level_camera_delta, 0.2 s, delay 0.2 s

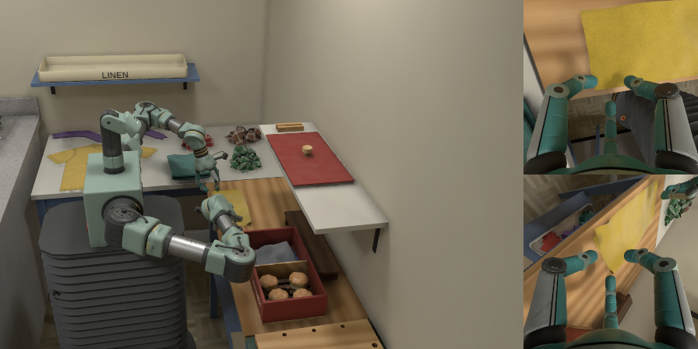R -84 1094 1621, 13 67 73, 61 -64 47, 45, tips 0 -30 147, 27 15 147, -27 15 147. L -158 1108 1877, 32 94 -9, 55 -26 -79, 46, tips 0 31 147, 26 -15 147, -27 -16 147. Base. Camera 1156, 2 49 87, 100 -4 0

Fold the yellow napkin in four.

R495496492500508511501t500499500i500501500m500500500 L504491494503505505501t500500500i500500500m500500500 B500500500
